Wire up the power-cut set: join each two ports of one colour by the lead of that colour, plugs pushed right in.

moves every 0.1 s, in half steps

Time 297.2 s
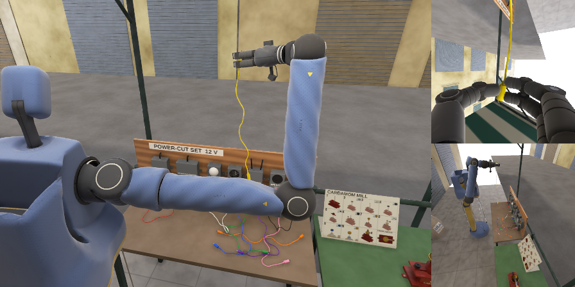C527 R525538510432517572427500431005t500484658i515511660m485511660e557621404

B502509494
hold
hold
hold
R490496497500500500500
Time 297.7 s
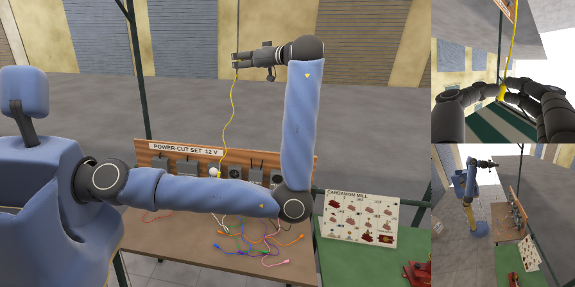C527 R525539508433517572427500432005t500484658i515511660m485511660e555621403

hold
hold
hold
hold
hold
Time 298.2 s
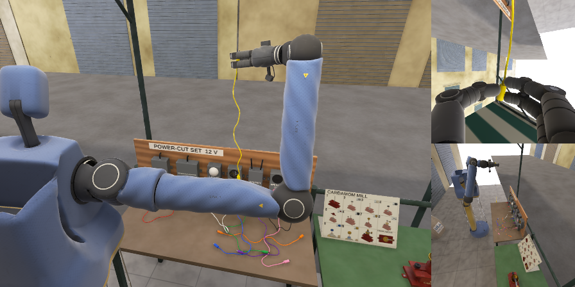C527 R524538509433517572427500432005t500484658i515511660m485511660e555621403

hold
hold
R492496497
hold
hold
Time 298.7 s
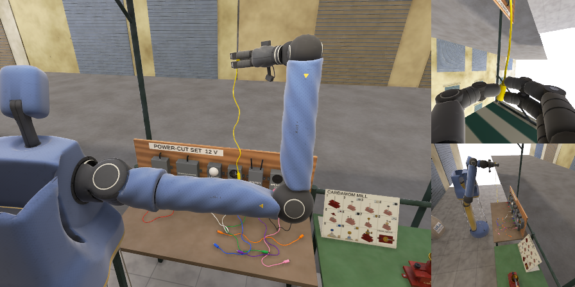C527 R524538509433517572427500432005t500484658i515511660m485511660e555621403

hold
hold
hold
hold
hold
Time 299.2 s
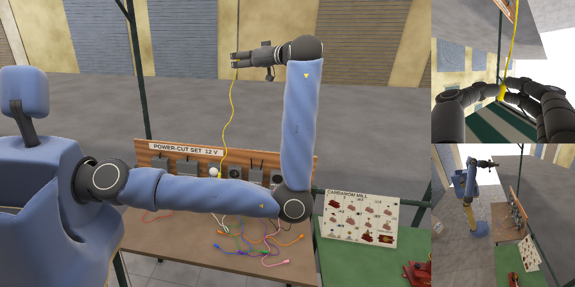C527 R524538509433517572427500432005t500484658i515511660m485511660e555621403

hold
hold
hold
hold
hold
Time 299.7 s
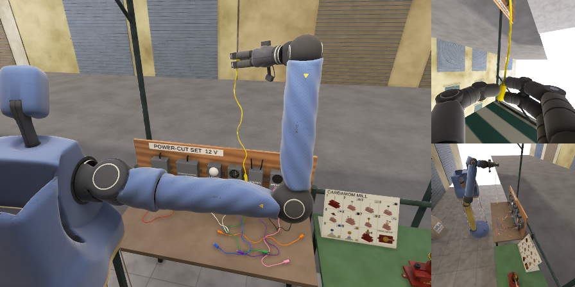C527 R524538509433517572427500432005t500484658i515511660m485511660e555621403

hold
hold
R491500499
R485502500
R478506500499498498500e499504481
